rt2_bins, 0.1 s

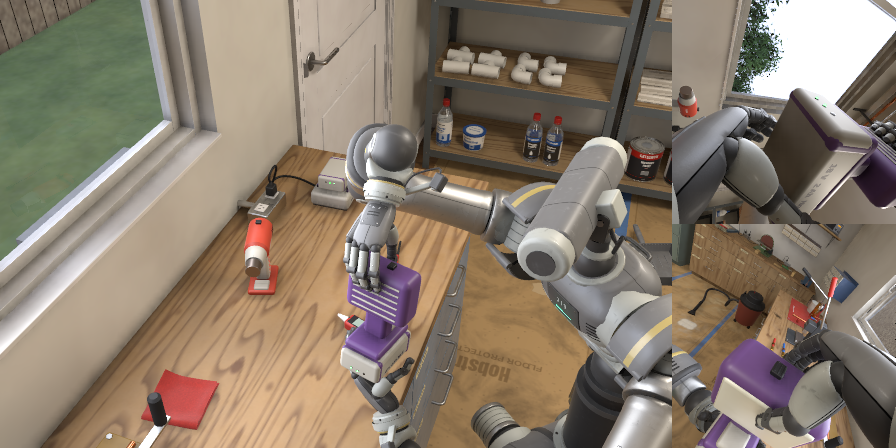R 580 -39 429, -1 22 -98, 81 58 12, 43, tips 14 9 105, 18 65 105, 4 65 106, -10 65 102, -22 64 91. L 580 -42 269, -42 -25 87, -56 83 -3, 81, tips 13 18 99, 18 -96 100, 3 -97 101, -11 -97 98, -24 -95 81. Camera 954 702 1179, -30 -73 -61, -92 39 -3

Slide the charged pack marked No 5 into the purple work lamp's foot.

0 128 128 128 128 128 128 163 128 128 128 128 128 128 128 128 128 128 128 128 128 128 128 128 128 128 128 128 128 0 128 128 128 128 128 128 128 128 128 128 128 128 128 128 128
